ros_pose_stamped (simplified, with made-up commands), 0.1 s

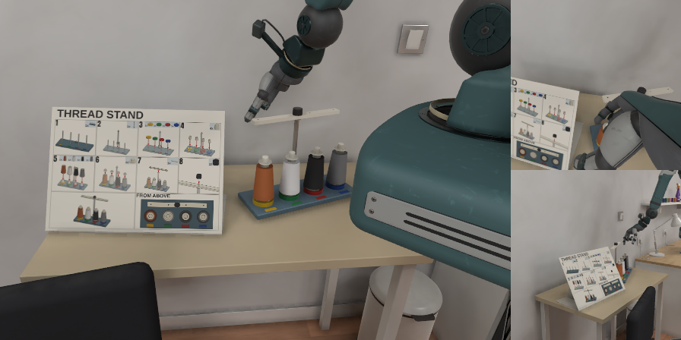R 479 -92 1076, 37 41 -83, 49 -85 -20, 39, tips 15 9 124, 15 84 125, 7 44 74. Base. Camera 22 497 1309, 54 -72 -44, -79 -61 3
pose: {position: {x: 0.4793, y: -0.0916, z: 1.0760}, orientation: {x: -0.932, y: -0.222, z: -0.236, w: 0.164}}
gripper: {position: 0.0395}
thumb: {thumb_x: 0.0151, thumb_y: 0.0095, thumb_z: 0.1243}
index: {index_x: 0.0151, index_y: 0.0843, index_z: 0.1253}
middle: {middle_x: 0.0065, middle_y: 0.0436, middle_z: 0.0745}
base: {forward: 0.0000, left: 0.0000, turn_left: 0.000}

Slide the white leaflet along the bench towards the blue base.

pose: {position: {x: 0.4718, y: -0.0912, z: 1.0814}, orientation: {x: -0.933, y: -0.255, z: -0.200, w: 0.160}}
gripper: {position: 0.0397}
thumb: {thumb_x: 0.0153, thumb_y: 0.0093, thumb_z: 0.1243}
index: {index_x: 0.0152, index_y: 0.0846, index_z: 0.1252}
middle: {middle_x: 0.0057, middle_y: 0.0436, middle_z: 0.0743}
